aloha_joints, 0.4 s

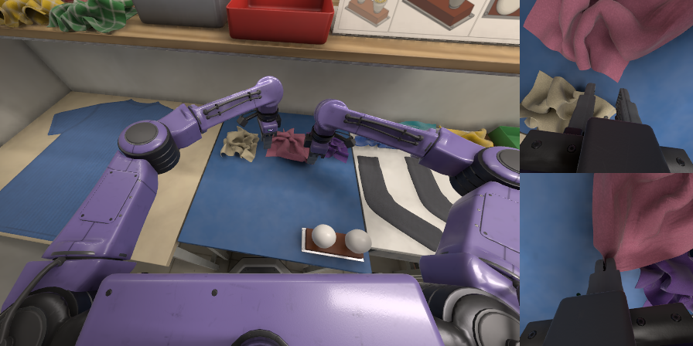R joints 94 47 80 100 -58 -100 5, 515 -195 40, 0 0 -100, 98 -20 0, 2. L joints 92 2 85 56 -52 -106 10, 583 -24 64, 0 0 -100, -98 -22 0, 30. Torso joints 623. Base. Head 0 57. Camera 120 0 565, 54 0 -84, 0 -100 0
[1.608, 0.035, 1.483, 0.970, -0.906, -1.846, 0.166, 0.32, 1.639, 0.822, 1.405, 1.740, -1.007, -1.747, 0.082, 0.02, 0.623, 0.000, 0.000, 0.000, 0.000, 1.001]

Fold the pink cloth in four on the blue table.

[1.584, -0.004, 1.503, 0.913, -0.929, -1.855, -0.111, 0.32, 1.642, 0.830, 1.402, 1.749, -1.005, -1.748, 0.084, 0.05, 0.623, 0.000, 0.000, 0.001, 0.002, 1.002]
